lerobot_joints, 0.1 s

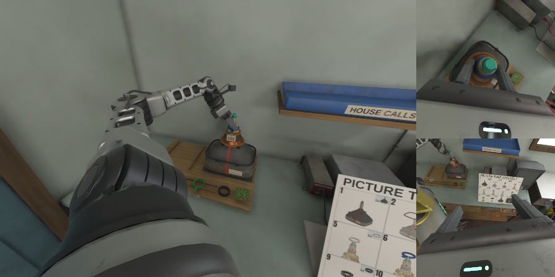R joints 39 113 36 123 -28 73 -7, 211 -179 590, 57 61 -55, 81 -52 26, 110. L joints -48 86 53 72 -70 67 -43, 431 608 244, 57 -18 -80, -30 -95 0, 50. Torso joints 430. Base. Head 66 31. Camera 76 82 547, 35 78 -51, 91 -41 0
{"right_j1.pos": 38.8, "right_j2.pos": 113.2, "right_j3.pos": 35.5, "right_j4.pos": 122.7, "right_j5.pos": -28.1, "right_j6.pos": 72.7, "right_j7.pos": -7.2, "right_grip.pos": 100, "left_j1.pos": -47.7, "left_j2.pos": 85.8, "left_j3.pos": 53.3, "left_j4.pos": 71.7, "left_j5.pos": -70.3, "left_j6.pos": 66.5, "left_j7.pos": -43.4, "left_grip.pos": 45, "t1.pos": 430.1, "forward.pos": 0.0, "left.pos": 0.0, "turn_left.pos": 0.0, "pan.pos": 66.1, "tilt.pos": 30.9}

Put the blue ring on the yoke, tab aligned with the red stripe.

{"right_j1.pos": 38.7, "right_j2.pos": 113.2, "right_j3.pos": 35.5, "right_j4.pos": 122.7, "right_j5.pos": -28.1, "right_j6.pos": 72.6, "right_j7.pos": -7.2, "right_grip.pos": 100, "left_j1.pos": -47.9, "left_j2.pos": 85.7, "left_j3.pos": 52.7, "left_j4.pos": 71.7, "left_j5.pos": -70.0, "left_j6.pos": 65.8, "left_j7.pos": -43.8, "left_grip.pos": 37, "t1.pos": 430.2, "forward.pos": -0.1, "left.pos": 0.0, "turn_left.pos": 0.0, "pan.pos": 66.0, "tilt.pos": 30.9}
